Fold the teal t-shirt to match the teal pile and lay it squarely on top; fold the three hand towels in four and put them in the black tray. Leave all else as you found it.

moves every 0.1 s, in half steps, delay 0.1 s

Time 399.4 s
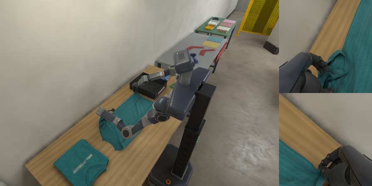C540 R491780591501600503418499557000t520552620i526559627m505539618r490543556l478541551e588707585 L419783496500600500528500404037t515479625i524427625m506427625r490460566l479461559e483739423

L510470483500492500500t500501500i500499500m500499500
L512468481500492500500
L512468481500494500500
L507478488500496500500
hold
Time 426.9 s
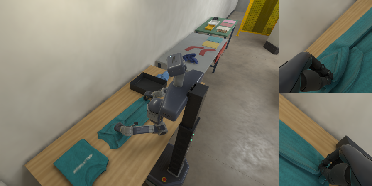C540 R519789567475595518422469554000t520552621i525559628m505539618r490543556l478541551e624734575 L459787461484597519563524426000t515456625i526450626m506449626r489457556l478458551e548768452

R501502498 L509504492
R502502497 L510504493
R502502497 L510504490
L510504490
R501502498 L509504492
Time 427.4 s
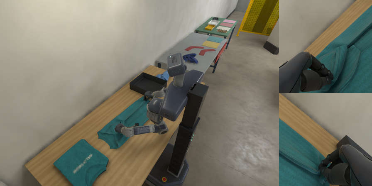C540 R519790567475595518422469554000t520552621i525559628m505539618r490543556l478541551e624734575 L460787460484597519563524426000t515456625i526450626m506449626r489457556l478458551e549767454

L506502495
hold
hold
hold
hold
R501498498498500499500t501527483i493475489 L500498497498500499500t505460477i491521489m498520487
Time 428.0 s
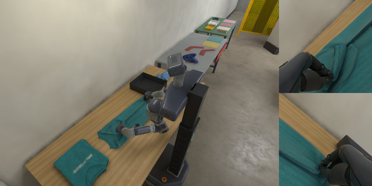C540 R519790567475595518422469554000t520552621i525559628m505539618r490543556l478541551e624735574 L462788459484597519563524426000t515456625i526450626m506449626r489457556l478458551e550767455

R502498497497500498500t499516491i495480492m500502501r500499502l500500501 L501498496t503471486i493515493m499514491r500501502l500500501
R502498497498500496500t496494500i497494496m501514505r500498507l501498506 L502500497498500499500t501496496i497499498m500499497r501502507l501502505
R502498497498500496500t495487503i497496498m501516506r500498508l501498507 L504500495t500503499i497499499m501498499r501502506l501503506
R502498497498500496500t495477504i497504498m502524506 L504498495498500499500t500513500i497490500m501490500l501502506
R502498497498500496500t494479505i497499498m502521507r500499503l500499502 L504498495t500509500i498495499m501495500r500500502
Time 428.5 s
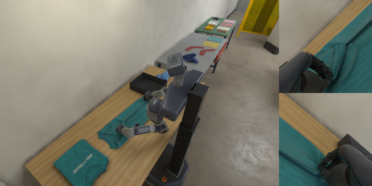C540 R519790567477596515421473554000t520549621i526560627m505546620r490540564l479539558e623733576 L462788458485597517563522426000t515459624i524446625m506446625r490459562l479461556e550767455

R504498495496500495500t493475502i498506498m501523503r500500502l500500502 L504498495497500498500t500513500i499488500m500489500r500500502
R504498495495500494500t498494500i500503500m500505500 L505498496495500496500t500504500i500496500m500497500l500500501
R505496496494500491500t501497500i501507501m499502500 L506498495492500494500t500507500i500493500m500493500r500500502
R506496495491500488500t502499500i501506501m499500500 L508498493492500491500t500503500m500496500
R508496493491500486500t501498500i500505500 L510496490490500490500t500506500i500494500m500494500r500500502
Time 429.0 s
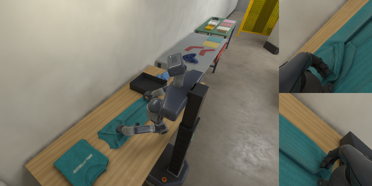C540 R521790566484598511419481556027t514525625i524566625m506569626r490540566l478539560e621731578 L463788457489599512564516425023t515472624i523435625m507434625r490460565l478461559e550768453

R510494490491500486500i500503500e477472523 L513496490487500490500t500503500
R515492486491500486500t500499500m500501500 L516494485487500490500t500503500m500497500
R518492486489500484500t500499500i500501500 L518492483490500490500t500502500i500498500
R512490487491500488500t500499500i500501500 L515490486493500492500
R507486490498500493500t500499500m500501500 L510488490495500496500m500499500
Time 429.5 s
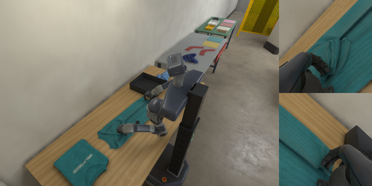C540 R524789563497600502418496557032t515523625i524570626m506571626r490540566l478539560e616724584 L467786454498600502565503424032t515477624i523430625m507429625r490460566l478461559e548769449

R505484494500500497500 L505484494497500498500
R502480497t500499500i500501500 L503480492t500501500
R501474496 L503476492
R502470494 L502472494
R502468497 L501468496
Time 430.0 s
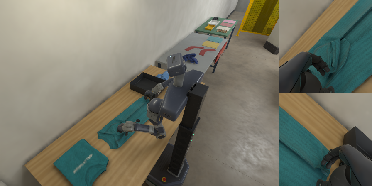C540 R525784562500600500418500557034t515522624i524572626m506572626r490540566l478539560e615721585 L469782452500600499565500424034t515478624i523429625m507428625r490460566l478461559e545771445

R501468496e494478508 L501468496
R501480496 L501480496
hold
hold
R501492498500496500500 L479500492500498500500i500499500
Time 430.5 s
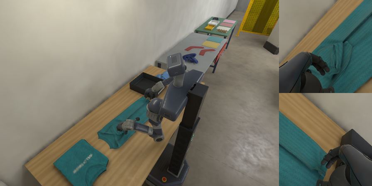C540 R525778561500600500418500557034t515522624i524572626m506572626r490540566l478539560e615717587 L469776451500600500565500424034t515478624i523429625m507428625r490460566l478461559e540772439

R501484498500490500500 L456500482500496500500t501494499i500502500m500503499r500500499
R501478496500488500500 L443500477500494500500t500497500m500503500r499500500
R500476493500488500500 L438502476502494501500t501493499i500503499m500503499r500500499
R502474494500486500500 L438502479502492501500t501482495i499509498m499509497r500500497l501499498
R502472494500484500500 L439502481502490501500t500498501i500503501m500504501r500500501l501500500e455492441
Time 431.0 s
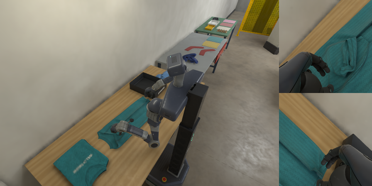C540 R525774561500600500413500550034t515522624i524572626m506572626r490540566l478539560e616712587 L457776447500600499568499427027t515474624i523431625m507431625r490460566l478461559e530773426

R502472494500482500500 L439506484500488503500t499503502i501501501l500500501e463490452
R500472493500482500500 L442516487500486503500t499506503i501501501m500500502r500500502
R500472490500482500500 L449530491502484504500t500495499i500503499m500503499r500500499l500500499
R498472489500482500500 L455542493502482504500t500499500i500503500m500502500r500500499l501500500
R501474488500484500500 L464548498502484504500r499500500
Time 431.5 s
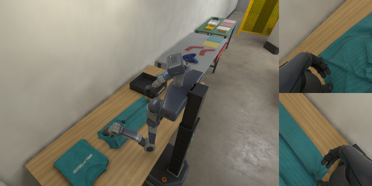C540 R525765559500600500406500533034t515522624i524572626m506572626r490540566l478539560e619702588 L439781443499600501577501437015t515467624i524437625m506437625r490460566l479461559e521771416

R500478490499486502500e500464497 L471544498502486504500r500500501l500500501
R500488493e503478500 L484526498
R501496498500498500500e500494500
L503500500
hold
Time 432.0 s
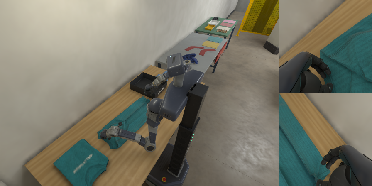C540 R525762557500600500403500525034t515522624i524572626m506572626r490540566l478539560e619695587 L433789443497600502582503443016t515469624i524438625m506438626r490460566l479461560e523772419

hold
hold
hold
R503500500
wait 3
R502494494500496500500 L501508498
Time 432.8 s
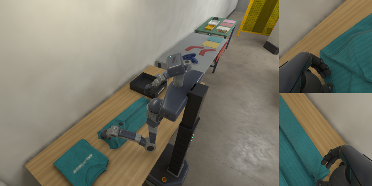C540 R525762557500600500403500525034t515522624i524572626m506572626r490540566l478539560e619695587 L433789443497600502582503443016t515469624i524438625m506438626r490460566l479461560e523772419

R503490492500490500500 L501518498
R503488492500488500500 L501520498
R503488492500490500500 L501518498
R502492494500494500500 L501512498
hold
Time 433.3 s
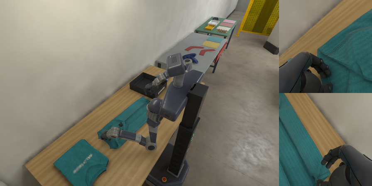C540 R525760556500600500402500518034t515522624i524572626m506572626r490540566l478539560e620691587 L433793443497600502582503443016t515469624i524438625m506438626r490460566l479461560e525773421

hold
L499500494
L494500491
L491500488
L491500486
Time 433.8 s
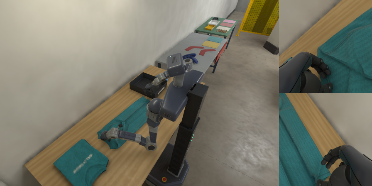C540 R526759556500600500401500517034t515522624i524572626m506572626r490540566l478539560e620691587 L432793442497600501582503443016t515469624i524438625m506438626r490460566l479461560e524773420

L491500486
L489500484
L489500484
L489500484t499501500
L491500486
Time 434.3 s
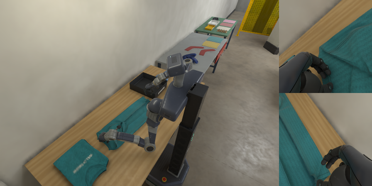C540 R526759556500600500401500517034t515522624i524572626m506572626r490540566l478539560e620691587 L429793439497600502582503443016t516469624i524438625m506438626r490460566l479461560e522772417

L491500486
L491500488
L493500490
hold
hold
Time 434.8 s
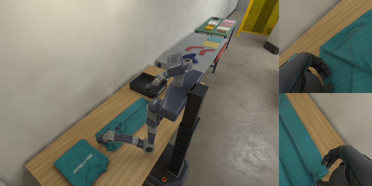C540 R525759556500600500401500517034t515522624i524572626m506572626r490540566l478539560e620691587 L427793436497600502582503443016t516469624i524438625m506438626r490460566l479461560e519771415

hold
Lt498500500
L501488498t498503500i500497500m500497500
L501466498
L501448498t500505500i500496500m500496500
L503444500t501503500i500497500
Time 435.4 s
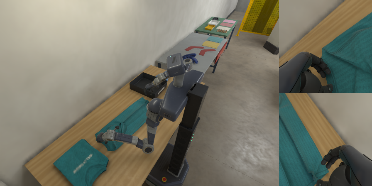C540 R525759556500600500401500517034t515522624i524572626m506572626r490540566l478539560e620691587 L427788436497600502582503443022t514472624i524435625m506435626r490460566l479461560e518771414

L502458501t501501500
L500480500
L501494498
hold
hold
B499496500
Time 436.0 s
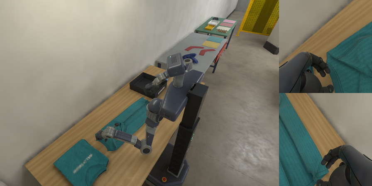C540 R525759556500600500401500517034t515522624i524572626m506572626r490540566l478539560e620691587 L427781436497600502582503443026t515474624i524433625m506433626r490460566l479461560e514769411

B495486500
B489472500
B484459500
B481451500
B481450500
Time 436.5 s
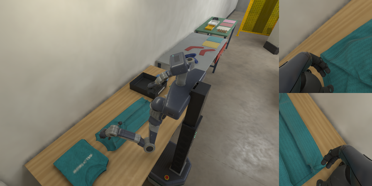C540 R534759562501600500401500517034t515522624i524572626m506572626r490540566l478539560e631691593 L436782442498600502582503443026t515474624i524433625m506433626r490460566l479461560e524769418

B482454501
B486463501
B491476500
B496490500
hold
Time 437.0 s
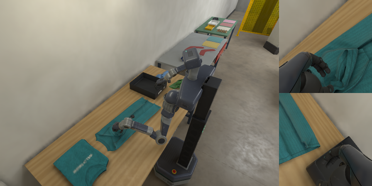C540 R555759576500600499401500517034t515522624i524572626m506572626r490540566l478539560e649691607 L457780456497600501582503443026t515474624i524433625m506433626r490460566l479461560e544769431

hold
hold
hold
hold
hold
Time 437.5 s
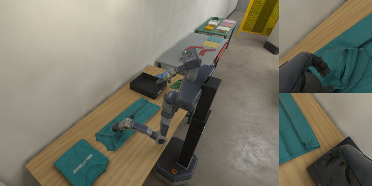C540 R555759576500600500401500517034t515522624i524572626m506572626r490540566l478539560e650691607 L457781456497600502582503443026t515474624i524433625m506433626r490460566l479461560e544769431

hold
hold
R501494498 L501496498
R503484500e500486500 L503484500e500486500
R503476500e499478502 L503474500e500474500
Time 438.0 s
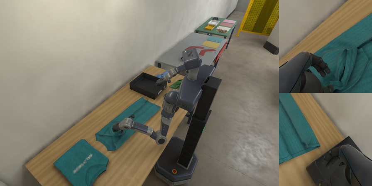C540 R555759576500600500401500517034t515522624i524572626m506572626r490540566l478539560e650691607 L457781456497600502582503443026t515474624i524433625m506433626r490460566l479461560e544769431

R501480498e499480502 L501478498e500476500
hold
hold
hold
hold
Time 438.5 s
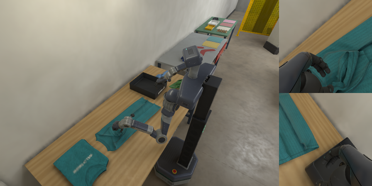C540 R555755576500600500401500517034t515522624i524572626m506572626r490540566l478539560e650687607 L457777456497600502582503443026t515474624i524433625m506433626r490460566l479461560e544765431

hold
R502498494500496500500 L506486512500508500500t500501500m500499500
R500498490500492500500 L509474527500518500500i500499500
R500500487500488500500 L511470538498524499500
R500500487500488500500 L513468540498524499500t500501500i500499500m500499500
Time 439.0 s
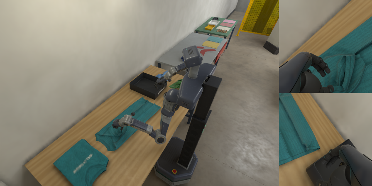C540 R555755575500600500401500512034t515522624i524572626m506572626r490540566l478539560e650687607 L458774460497600501577503436027t515474624i524432625m506432626r490460566l479461560e542764430

R498500486500486500500 L515466544500526500500
R499500484500486500500 L517464548500528500500t500501500i500499500m500499500
R500500483500486500500 L519466552498530499500
R499500482502484501500 L519468554500532497500t501502500i500499500m500499500
R497502480500484500500 L521470558501532498500i500499500
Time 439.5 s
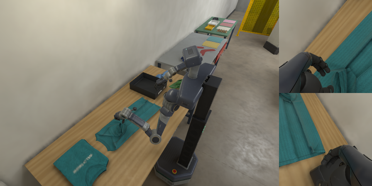C540 R554756571500600500400500499034t515522624i524572626m506572626r490540566l478539560e648685608 L462764474499600500557501418029t514475624i524431625m506431626r490460566l479461560e533760427

R497502480500484500500i500499500 L524474561500532500500i500499500m500498499
R497502480500482500500 L528480566498534499500t500501500i500499500m500499500e460480503
R498502479500482500500 L530486570500534497500m500499500e462480507
R500502477500482500500 L531492571501534498500e466484515
R500502477500482500500e484490505 L533498575500534500500
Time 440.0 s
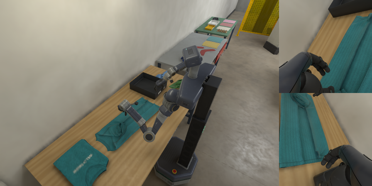C540 R553756565500600500402500482034t515522624i524571626m506572626r490540566l478539560e644684609 L470759492500600500528500404033t515477624i524429625m506429625r490460566l479461560e522755428

R498504476499480502500e478492503 L537500581502532501500
R498506476499480502500 L542500584502532501500
R498506476500482500500t500501500 L545500587500532500500
R499508474500482500500 L545502589500532500500
R498508473500480500500 L546502592503532500500
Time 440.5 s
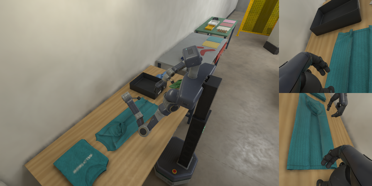C540 R552758559500600500406500465034t515522624i524571626m506572626r490540566l478539560e639683611 L480759515500600499496499400033t515477624i524429625m506429625r490460566l479461560e513751437

R498510473500480500500 L547502591503532500500
R499510474500482500500 L548504589500530500500
R498512476500482500500 L545504587500530500500e469472557
R498512476500482500500 L543504583502530501500
R499514474500482500500 L540504576502528501500
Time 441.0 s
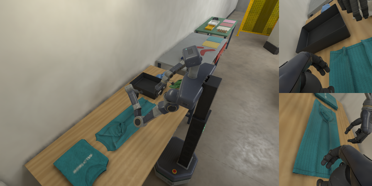C540 R551761552500600500415500448033t515523624i524571626m506572626r490540566l478539560e631685612 L493760541500600499466499406033t515477624i524429625m506429625r490460566l479461560e505745452

R500516477500482500500 L540506570503526500500
R500518480500482500500 L536508565503524500500
R500522480499482502500 L531520559500520500500
R501528478499482502500 L527532553500516500500
R500534480500482500500e470522503 L528540549503514500500
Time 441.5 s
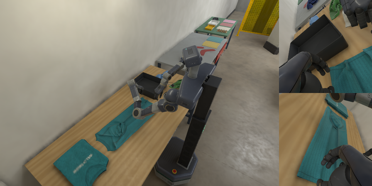C540 R551767547500600500425500434033t515523624i524571626m506572626r490540566l478539560e625689614 L503765560500600499446499416033t515477624i524429625m506429625r490460566l479461560e502740469

R500536483500482500500e469520501 L525544544503514500500e507500520
R499534484500484500500 L521546538502512501500e511494536
R501530486500486500500 L519538534500510500500
R502518491 L514522518500506500500
L505506504
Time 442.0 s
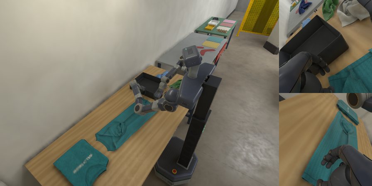C540 R551776543500600500435500424033t515523624i524571626m506572626r490540566l478539560e618695614 L509776571500600499437500423033t515477624i524429625m506429625r490460566l479461560e505738479

hold
hold
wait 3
R500498497
hold
hold
